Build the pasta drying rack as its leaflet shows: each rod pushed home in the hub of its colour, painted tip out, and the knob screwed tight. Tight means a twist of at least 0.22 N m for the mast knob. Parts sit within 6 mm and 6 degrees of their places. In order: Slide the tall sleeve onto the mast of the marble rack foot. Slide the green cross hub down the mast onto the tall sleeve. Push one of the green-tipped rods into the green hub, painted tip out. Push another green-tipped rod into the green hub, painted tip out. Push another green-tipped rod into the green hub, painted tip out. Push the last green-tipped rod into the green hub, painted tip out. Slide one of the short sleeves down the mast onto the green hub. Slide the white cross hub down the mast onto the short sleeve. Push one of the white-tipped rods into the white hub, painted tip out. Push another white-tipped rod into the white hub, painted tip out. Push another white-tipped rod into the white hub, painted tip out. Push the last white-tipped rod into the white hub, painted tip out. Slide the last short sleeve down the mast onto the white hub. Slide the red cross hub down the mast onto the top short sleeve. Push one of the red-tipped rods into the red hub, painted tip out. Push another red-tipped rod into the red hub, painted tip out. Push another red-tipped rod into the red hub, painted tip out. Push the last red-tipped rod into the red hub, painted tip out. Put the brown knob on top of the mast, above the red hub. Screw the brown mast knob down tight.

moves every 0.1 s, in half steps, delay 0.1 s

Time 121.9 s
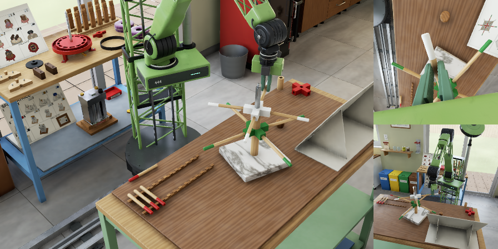C536 R568735623500600500594500467011e512608702

hold
R501500496
R500498494
R497500491
R497500491
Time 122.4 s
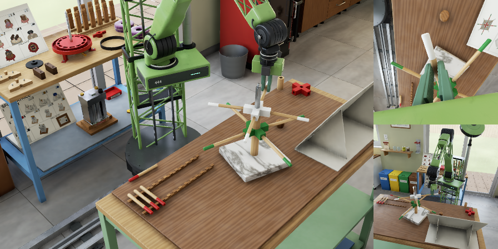C536 R568735623499600500594501467011e512609702

R497500491
R497500491
R495498490
R497500491
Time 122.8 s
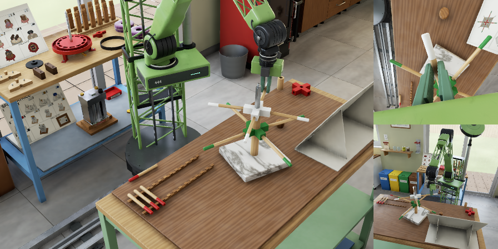C536 R567735620499600500594501467011e511609700

R497498491
R497500491
R495500490
R497500491
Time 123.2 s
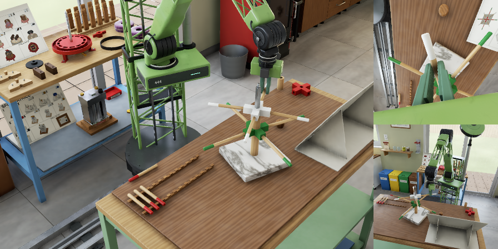C536 R566735618499600500594501467011e511610699

R497500489
R497500489
R497500491
R497500491
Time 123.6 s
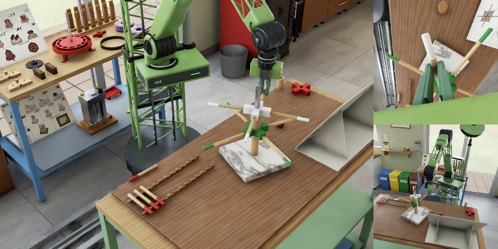C536 R565735616499600500594501467011e511610698

R497500491
R497500491
hold
R500500500
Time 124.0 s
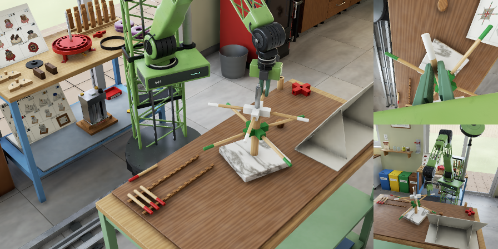C536 R565735614500600500594500467011e511611696

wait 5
R500500500500500500514
R500500500500500500510
hold
hold
hold
